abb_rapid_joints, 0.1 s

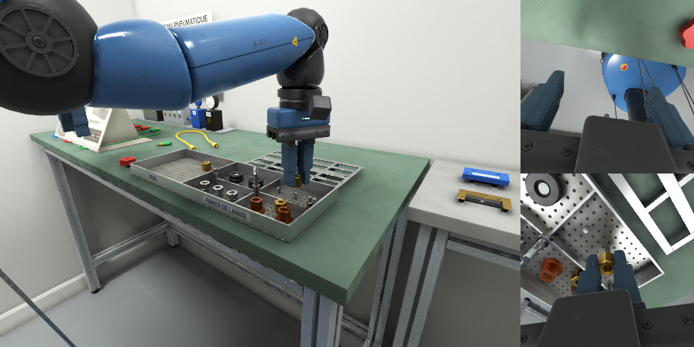R joints 7 12 90 0 -102 -68, 504 -269 48, 0 0 -100, 87 -49 0, 18. L joints 17 -11 124 0 -113 -17, 342 296 99, 0 0 -100, 0 -100 0, 94. Torso joints 808. Base. Camera 131 -497 224, 72 60 -36, 64 -77 -2
T_ROB_R: MoveAbsJ [7.2,11.8,89.7,0.0,-101.7,-67.8], vmax, fine, tool0;
T_ROB_R: g_MoveTo 17.7;
T_ROB_L: MoveAbsJ [17.0,-11.0,124.5,0.0,-113.4,-17.0], vmax, fine, tool0;
T_ROB_L: g_MoveTo 94.0;
Set_torso [808.4];
Set_base [0.0,0.0,0.0];

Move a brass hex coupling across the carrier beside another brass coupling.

T_ROB_R: MoveAbsJ [7.1,11.4,87.7,0.0,-99.1,-67.9], vmax, fine, tool0;
T_ROB_R: g_MoveTo 0.0;
T_ROB_L: MoveAbsJ [17.1,-11.0,124.5,0.0,-113.4,-17.1], vmax, fine, tool0;
Set_base [-0.1,0.1,0.0];
